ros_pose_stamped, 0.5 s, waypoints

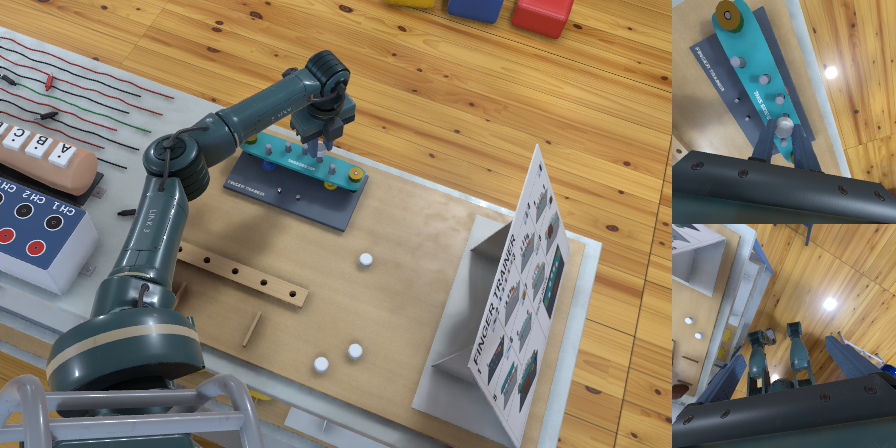R 335 -109 328, 0 0 -100, 0 -100 0, 110. L 443 634 114, 0 1 -100, 97 24 0, 23. Base. Camera 150 -115 1217, 21 45 -87, 95 -31 7
right_pose: {position: {x: 0.3352, y: -0.1086, z: 0.3276}, orientation: {x: -1.000, y: 0.001, z: 0.001, w: 0.001}}
right_gripper: {position: 0.1100}
left_pose: {position: {x: 0.4432, y: 0.6344, z: 0.1141}, orientation: {x: -0.616, y: -0.788, z: -0.003, w: 0.005}}
left_gripper: {position: 0.0234}
base: {forward: 0.0000, left: 0.0000, turn_left: 0.000}

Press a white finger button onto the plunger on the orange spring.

right_pose: {position: {x: 0.3351, y: -0.1088, z: 0.3276}, orientation: {x: -1.000, y: 0.001, z: 0.001, w: 0.001}}
left_pose: {position: {x: 0.4429, y: 0.6344, z: 0.0942}, orientation: {x: -0.616, y: -0.788, z: -0.004, w: 0.005}}
left_gripper: {position: 0.0000}
base: {forward: 0.0000, left: -0.0001, turn_left: 0.000}
